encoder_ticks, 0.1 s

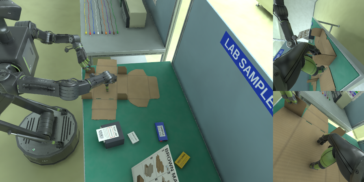R joints 92 16 -118 70 129 -33 -44, 553 8 18, 2 0 -100, 25 97 0, 78, tips 15 0 125, 24 93 126, 6 93 125, -10 40 66, -21 39 59. L joints 6 44 -12 126 76 -59 -74, 411 149 62, 60 -21 -77, 12 98 -18, 37, tips 15 -21 124, 24 -73 125, 6 -73 125, -10 -40 66, -22 -39 59. Torso joints 373. Base. Camera 531 -945 1117, 15 62 -77, 99 -12 10
3096,2233,704,2842,3513,1672,1549,78,15,0,125,24,93,126,6,93,125,-10,40,66,-21,39,59,2115,2554,1910,3482,2912,1379,1206,37,15,-21,124,24,-73,125,6,-73,125,-10,-40,66,-22,-39,59,373,0,0,2048

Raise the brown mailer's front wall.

3073,2228,708,2824,3508,1678,1537,78,15,1,125,24,94,125,6,94,125,-10,40,66,-22,40,59,2118,2553,1909,3480,2912,1376,1207,29,15,-25,124,24,-68,125,6,-68,125,-10,-40,66,-21,-39,60,373,0,0,2048
